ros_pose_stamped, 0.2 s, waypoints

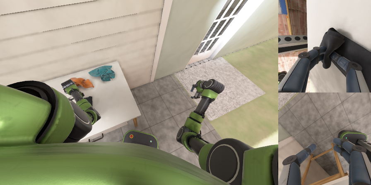R 561 -348 947, 0 0 -100, -99 -15 0, 45, tips 0 -32 145, 12 31 147, -12 31 147. L 260 553 844, -60 -50 -62, 48 39 -78, 7, tips 0 20 145, 12 -3 148, -12 -4 147. Base. Camera 97 16 1645, 47 11 -88, 22 -97 0
right_pose: {position: {x: 0.5608, y: -0.3478, z: 0.9465}, orientation: {x: 0.757, y: -0.653, z: 0.001, w: 0.002}}
right_gripper: {position: 0.0451}
right_thumb: {thumb_x: 0.0000, thumb_y: -0.0316, thumb_z: 0.1454}
right_index: {index_x: 0.0115, index_y: 0.0306, index_z: 0.1470}
right_middle: {middle_x: -0.0115, middle_y: 0.0305, middle_z: 0.1468}
left_pose: {position: {x: 0.2605, y: 0.5531, z: 0.8438}, orientation: {x: -0.386, y: -0.814, z: 0.393, w: 0.184}}
left_gripper: {position: 0.0069}
left_thumb: {thumb_x: 0.0000, thumb_y: 0.0201, thumb_z: 0.1446}
left_index: {index_x: 0.0115, index_y: -0.0034, index_z: 0.1476}
left_middle: {middle_x: -0.0115, middle_y: -0.0044, middle_z: 0.1465}
base: {forward: 0.0000, left: 0.0000, turn_left: 0.000}

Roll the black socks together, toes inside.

right_pose: {position: {x: 0.5608, y: -0.3480, z: 0.9464}, orientation: {x: 0.757, y: -0.653, z: 0.001, w: 0.001}}
right_thumb: {thumb_x: 0.0000, thumb_y: -0.0320, thumb_z: 0.1459}
right_index: {index_x: 0.0115, index_y: 0.0303, index_z: 0.1471}
right_middle: {middle_x: -0.0115, middle_y: 0.0305, middle_z: 0.1470}
left_pose: {position: {x: 0.2617, y: 0.5541, z: 0.8473}, orientation: {x: -0.391, y: -0.828, z: 0.364, w: 0.172}}
left_gripper: {position: 0.0206}
left_thumb: {thumb_x: 0.0000, thumb_y: 0.0261, thumb_z: 0.1446}
left_index: {index_x: 0.0115, index_y: -0.0214, index_z: 0.1465}
left_middle: {middle_x: -0.0115, middle_y: -0.0224, middle_z: 0.1465}
base: {forward: 0.0000, left: -0.0001, turn_left: 0.000}
